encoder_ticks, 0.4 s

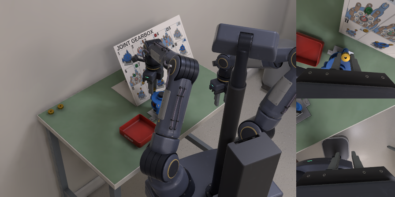R joints -22 -3 -5 125 -21 65 25, 298 -194 132, 0 1 -100, 3 -100 -1, 35. L joints -57 56 -57 77 26 72 43, 512 31 110, 0 1 -100, 63 -77 0, 25. Torso joints 460. Base. Camera -775 595 1282, 69 -29 -66, -39 -92 0
1799,2015,1989,3472,1807,2790,2335,35,1404,2681,1394,2926,2340,2868,2535,25,460,0,0,2048

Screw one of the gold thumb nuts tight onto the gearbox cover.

1799,2015,1989,3471,1807,2792,2336,35,1467,2620,1533,2925,2220,2842,2032,0,459,0,0,2048
